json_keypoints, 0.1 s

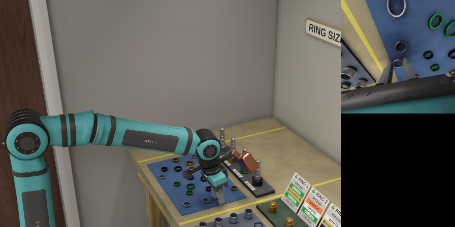R 655 -33 15, 21 1 -98, -3 100 0, 28. Camera 71 -1310 999, 29 86 -43, 94 -33 -4
{"arm": {"points": [629.5, -33.7, 132.0, 655.3, -56.8, 14.6, 653.8, -9.0, 14.7]}}

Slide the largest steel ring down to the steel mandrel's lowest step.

{"arm": {"points": [629.5, -33.2, 136.8, 655.1, -52.8, 19.4, 653.9, -11.9, 19.5]}}
